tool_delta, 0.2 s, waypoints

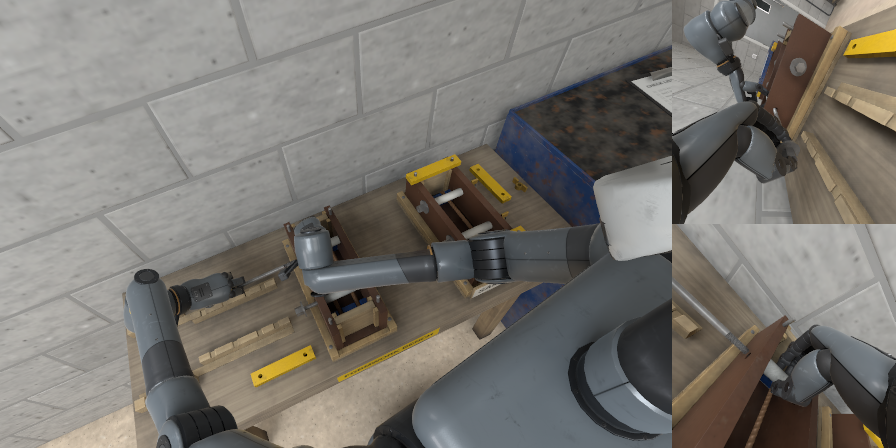R -133 821 502, 19 97 15, -44 -5 90, 16, tips 18 28 124, 25 60 125, 6 60 124, -14 42 56. L -346 836 398, 7 85 52, -95 22 -23, 17, tips 18 -28 123, 25 -61 124, 6 -60 124, -14 -43 56. Base. Camera 931, -8 82 57, 100 10 0

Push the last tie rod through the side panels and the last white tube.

R502500508501500505485t504532488i498480492m500487494r500500500 L500499499500500500485t503470489i499515494m500516491r500500500 B500500500
